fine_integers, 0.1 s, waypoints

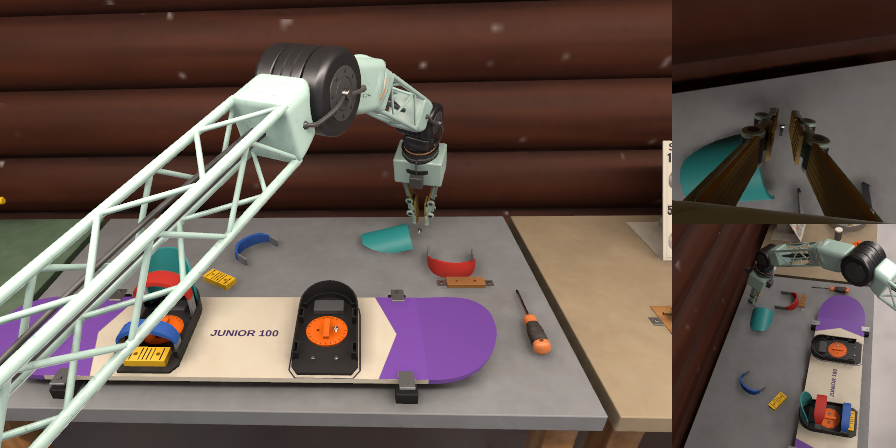R 1072 -543 50, 32 -10 -94, -30 -95 0, 19. Camera -93 -367 717, 86 5 -51, 4 -100 -3
107222,-54266,5027,30063,-4632,5225,1939

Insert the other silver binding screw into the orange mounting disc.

107303,-54176,3656,30089,-4616,5286,1942
